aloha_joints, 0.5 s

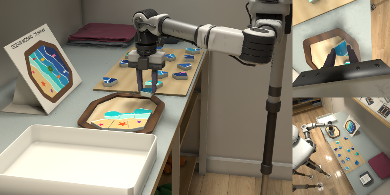R joints -67 94 83 116 83 94 68, 672 64 67, 0 0 -100, -88 47 0, 36. Torso joints 549. Base. Camera 939 1526 626, -16 -91 -37, -98 18 -2
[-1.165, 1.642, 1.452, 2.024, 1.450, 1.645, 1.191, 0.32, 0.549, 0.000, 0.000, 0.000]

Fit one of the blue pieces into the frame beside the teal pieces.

[-1.268, 1.627, 1.471, 1.964, 1.482, 1.635, 1.301, 0.27, 0.549, 0.000, 0.000, 0.000]
